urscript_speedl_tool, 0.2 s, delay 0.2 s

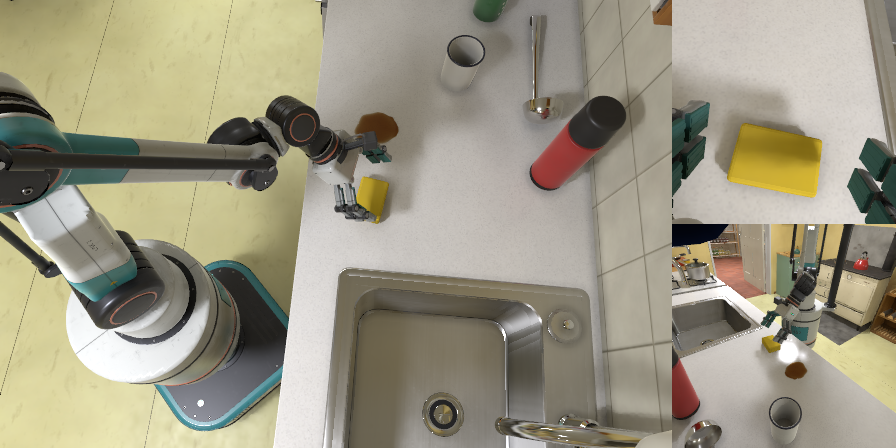R 75 943 388, 60 79 -16, -26 0 -96, 120. Camera 1897, 0 95 32, 100 0 0

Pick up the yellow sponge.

speedl(in_tool([-0.020, 0.006, 0.023, 0.00, 0.00, 0.00]), a=5)
rq_move(0)
